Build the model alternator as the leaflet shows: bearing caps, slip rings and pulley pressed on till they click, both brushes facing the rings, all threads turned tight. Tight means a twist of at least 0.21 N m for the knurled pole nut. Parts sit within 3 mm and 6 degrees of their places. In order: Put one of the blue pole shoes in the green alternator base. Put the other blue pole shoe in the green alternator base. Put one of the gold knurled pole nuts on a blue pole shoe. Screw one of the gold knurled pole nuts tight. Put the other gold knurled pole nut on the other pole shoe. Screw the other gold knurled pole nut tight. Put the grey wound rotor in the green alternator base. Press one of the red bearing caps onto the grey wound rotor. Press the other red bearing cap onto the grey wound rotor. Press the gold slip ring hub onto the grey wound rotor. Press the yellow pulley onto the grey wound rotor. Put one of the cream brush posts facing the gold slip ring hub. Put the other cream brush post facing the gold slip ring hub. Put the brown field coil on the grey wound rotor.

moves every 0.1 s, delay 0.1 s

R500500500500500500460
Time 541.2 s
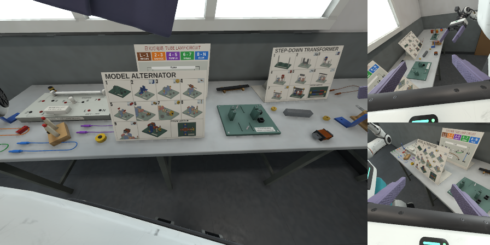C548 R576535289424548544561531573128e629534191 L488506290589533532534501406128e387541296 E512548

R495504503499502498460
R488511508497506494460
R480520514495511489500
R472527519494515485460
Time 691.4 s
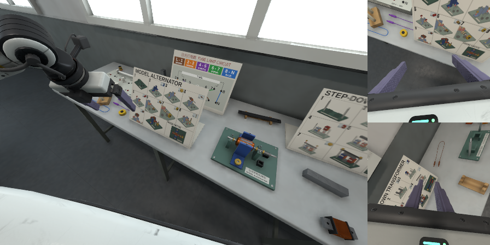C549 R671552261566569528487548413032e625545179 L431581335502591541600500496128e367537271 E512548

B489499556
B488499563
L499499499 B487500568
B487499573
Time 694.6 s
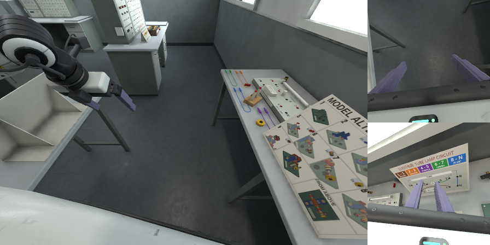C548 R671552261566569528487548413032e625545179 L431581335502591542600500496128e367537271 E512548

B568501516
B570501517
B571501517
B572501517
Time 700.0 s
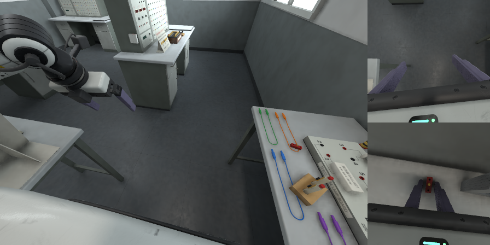C548 R716639235547588492482500402032e631542202 L431581335502591542600500496128e367537271 E512548

hold
hold
hold
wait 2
R500486500
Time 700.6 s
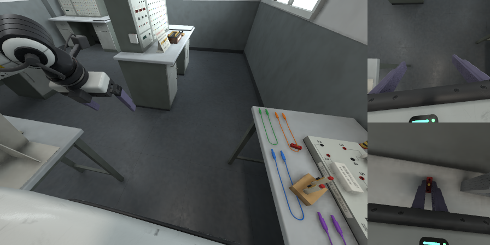C548 R716639234547588492482500402015e631542202 L431581335502591542600500496128e367537271 E512548

R500470500500499499500
R499454500500496499500
R499444501499493499500
R498440505499491498500
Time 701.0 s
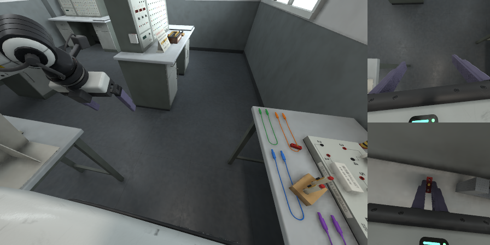C548 R716627235548587493485500401015e630541194 L431581335502591541600500496128e367537271 E512548

R495442512499488497500e494502480
R486453528498484497500e496504489
R476468544498482496500
R471483554498482496500
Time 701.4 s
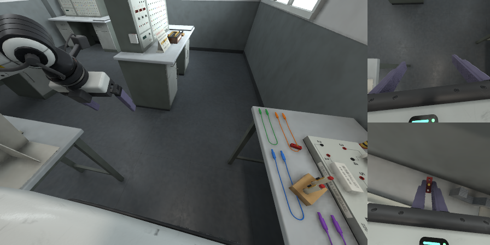C548 R714605239552586500500500400015e627541185 L431581335502591542600500496128e367537271 E512548

R469493557499482496500
R468497558500482497500
R467496558500483497500
R467493558500483497500
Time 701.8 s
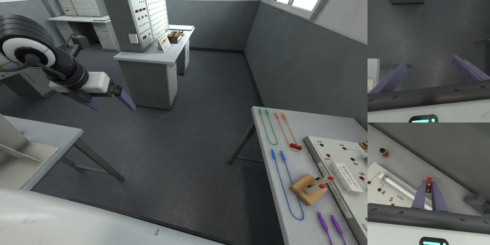C548 R699598265555582514530496405015e628540189 L431581335502591541600500496128e367537271 E512548

R468489557500483496500
R468484555500483496500
R468480554501483497500
R468478554501483497500
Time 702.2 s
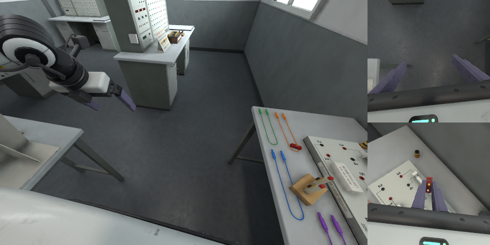C548 R685593290555579527553493415015e631539198 L431581335502591542600500496128e367537271 E512548

R469476554501483497500
R469475554501483496500e500492529
R469475553502483496500e499490529
R468474552502482497500e498491529
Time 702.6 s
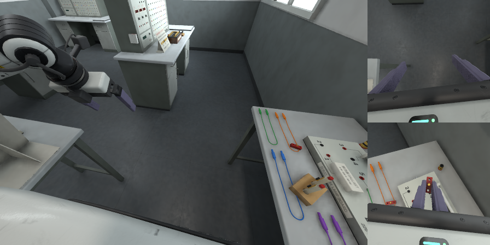C549 R671584313550576542572491431015e631537211 L431581335502591542600500496128e367537271 E512548

R468474552502482497500e496490529
R468472553503482497500e495491529
R468471552504481497500e494492530
R468472551503481497500e491489531
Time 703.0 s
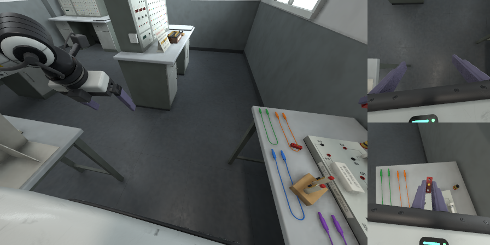C549 R657571336540572556587489452015e630532224 L431581335502591542600500496128e367537271 E512548

R468472551503481497500e489491532
R468471550504481497500e487491535
R469473547504482497500
R475477539503485497500
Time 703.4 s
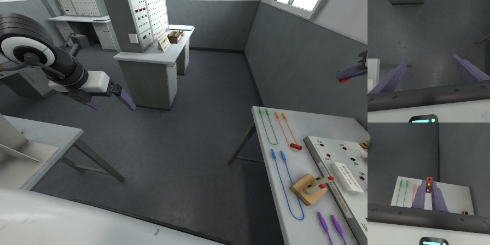C548 R643559359525568569597486479015e625527239 L431581335502591542600500496128e367537271 E512548

R482483528502489498500
R491491515502494499500
hold
hold
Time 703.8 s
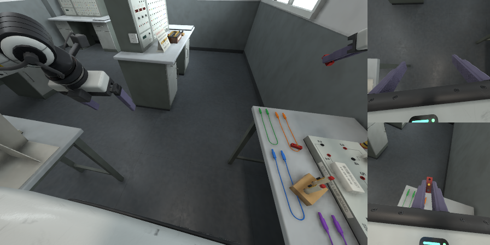C549 R635551372514566574599484495015e620525249 L431581335502591542600500496128e367537271 E512548

hold
hold
B499500497
B498500491
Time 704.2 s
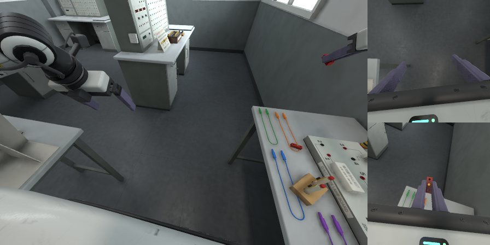C549 R635551372514565575599484495015e620525249 L431581335502591541600500496128e367537271 E512548

B498500485
B498500479
B497500473
R501500499 L501500500 B496500466
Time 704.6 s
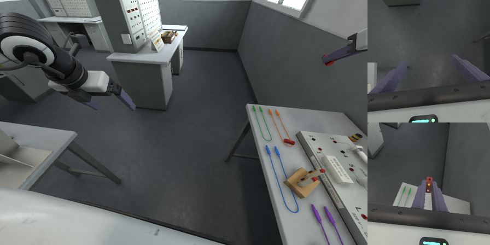C549 R635551372514565575599484495015e619525250 L431581335502591541600500496128e366537269 E512548

B495500461
B494500456
B493500450
L500500500 B493501445
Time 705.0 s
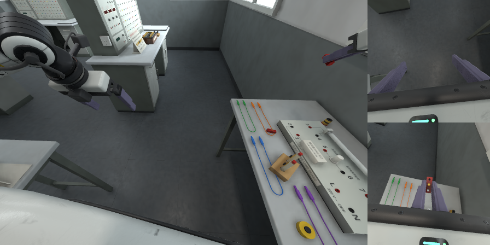C549 R636551371514565575599484495015e619525251 L432581335502591541600500496128e366537269 E512548

R501500499 B493501441
B492501437
L501500501 B491500432
L501499500 B491500428
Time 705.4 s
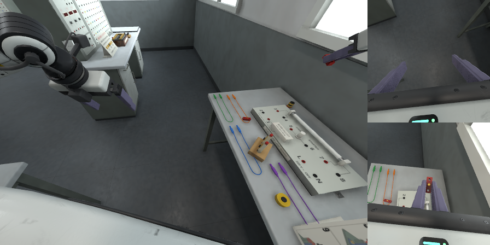C549 R636551371514565575599484495015e619525252 L432581335502591541600500496128e366537268 E512548

R501500499 B491501425
L500500500 B491501423
B490501421
B490501419
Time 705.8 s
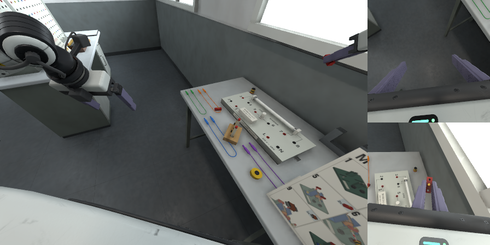C549 R636551371514565575599484495015e619525252 L432581335502591541600500496128e366537268 E512548

B489501417
B489500415
B489500415
B490501415
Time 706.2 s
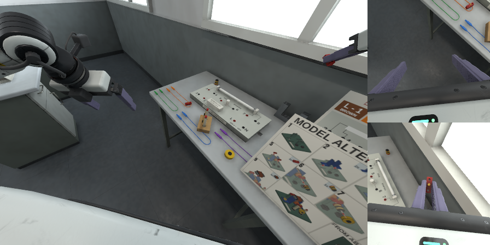C549 R636551371514565575599484495015e619525253 L432581335502591541600500496128e365537268 E512548

B490501416
B490501416
B489501417
B490501419
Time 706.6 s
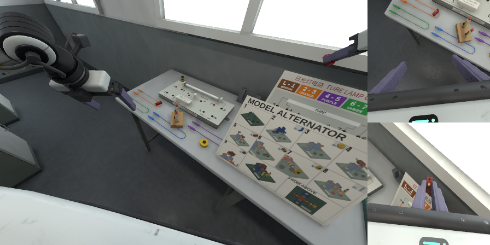C549 R636551371514565575599484495015e619525253 L432581335502591541600500496128e365537268 E512548

B490501422
B491501424
B491500427
B491500431
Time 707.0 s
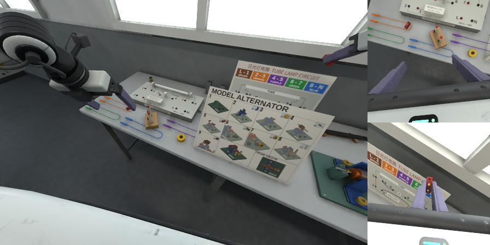C548 R636551371514565575599484495015e619525252 L432581335502591541600500496128e366537268 E512548

B491500435
B492501438
B493501443
R499500501 B494500448
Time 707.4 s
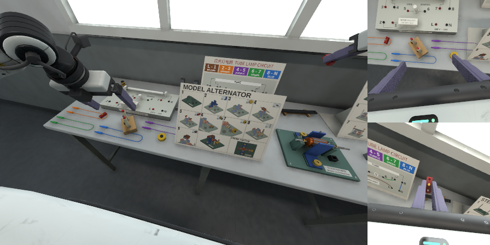C548 R636551371514565575599484495015e619525251 L432581335501591541600500496128e366537269 E512548

L499500500 B494500453
B495500458
B496500464
R499500501 B496500470
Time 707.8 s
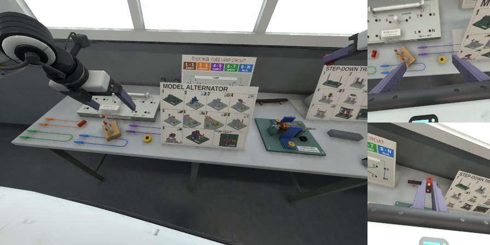C548 R636551371514565575599484495015e619525250 L432581335501591541600500496128e366537270 E512548

B497500476
L499500499 B498500482
R498500501 B499500488
B499500494
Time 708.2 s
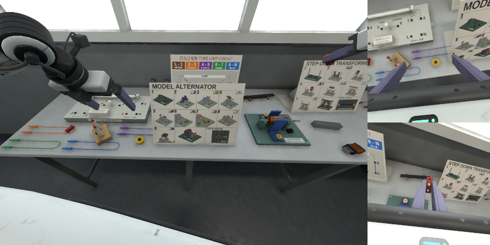C548 R635551371514565575599484495015e620525249 L431581335501591541600500496128e367537271 E512548

hold
R500500500
hold
hold
hold
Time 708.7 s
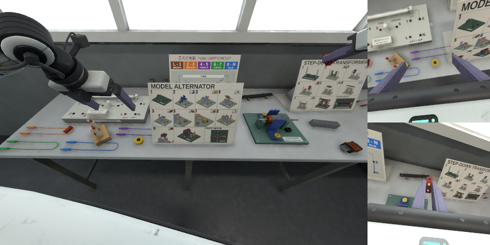C548 R635551372514565575599484495015e620525249 L431581335502591541600500496128e367537271 E512548

R493511497498500501500
R485523495495500503500
R478537492493500504500
R472545490491499505500
